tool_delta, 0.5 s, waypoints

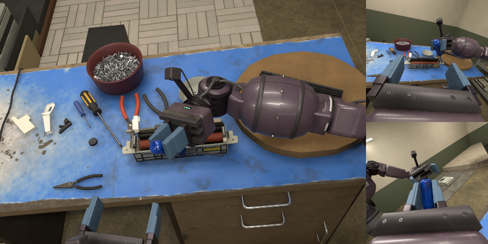R -102 563 361, -58 -20 -79, -80 31 51, 24. L -162 566 239, 16 0 99, 99 0 -16, 94. Camera 801, -9 80 59, 99 11 0

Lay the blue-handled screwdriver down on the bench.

R448506448439460496476 L500500500
